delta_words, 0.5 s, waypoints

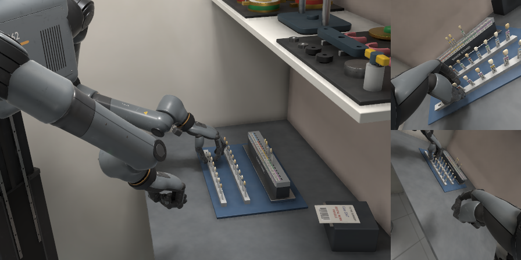R -94 647 882, 1 100 0, 78 0 62, 0, tips 36 77 95, 30 110 121, 6 41 65, -13 37 59. L 21 751 1320, 9 100 1, -98 9 -20, 24, tips 23 -30 124, 25 -64 125, 6 -76 125, -15 -76 121. Base. Camera 804, -2 44 90, 100 4 0

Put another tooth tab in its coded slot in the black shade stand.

R right 0i500500500m500500500r500500500 L right 0 close 24t501485498i498517497m500500500r500500500 B500500500
